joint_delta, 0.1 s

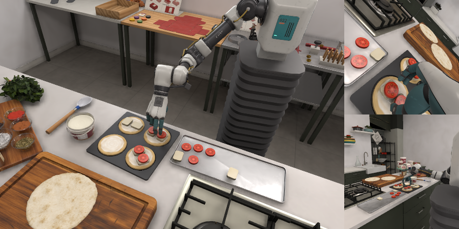R joints 16 41 89 41 -68 -1, 509 -471 65, 0 0 -100, 100 1 0, 51, tips 15 14 124, 24 80 125, 6 79 125, -9 40 66, -22 39 60. Torso joints 449. Base. Camera 1235 -316 758, -76 -11 -64, -20 98 6

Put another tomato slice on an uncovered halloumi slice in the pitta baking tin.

R529431522479450430501t500500500i500500500m500500500r500500500l500500500
